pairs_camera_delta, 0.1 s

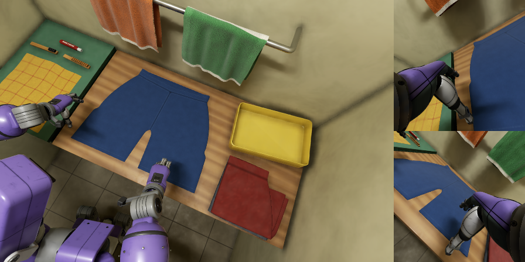R -145 179 806, -5 33 94, 18 -92 33, 96, tips 15 -12 123, 21 106 124, 4 106 125, -13 107 122. L -518 -78 899, -5 33 94, -18 92 -34, 96, tips 15 12 123, 21 -106 124, 4 -106 125, -13 -107 122. Base. Camera 987, 5 -33 -94

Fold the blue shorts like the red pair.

R: position x=+2 y=-2 z=+0
